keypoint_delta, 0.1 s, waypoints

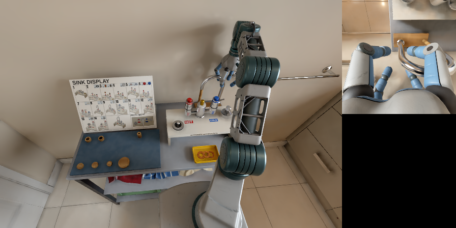R 304 508 665, 0 100 0, -76 0 65, 58, tips 0 -38 157, 38 0 157, 0 38 157, -39 0 157. Base. Head -5 50. Camera 722, 0 77 64, 100 0 0

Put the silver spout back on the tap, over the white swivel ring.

R497514499497501505504500499i499500500m500500500r500500499 B500500500 E501499
